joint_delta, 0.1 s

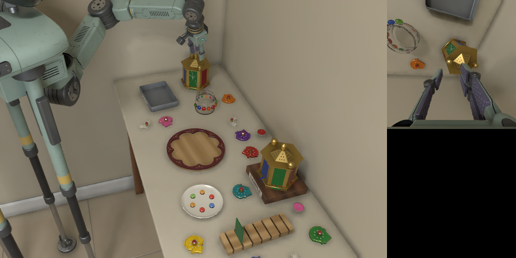R joints -31 111 81 92 91 99 132, 796 -113 986, 32 19 -93, 17 95 26, 39. Torso joints 605. Base. Camera -213 -1068 1775, 54 52 -66, 70 -71 2

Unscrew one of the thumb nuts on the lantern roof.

R518460495388439516613496 B500500500
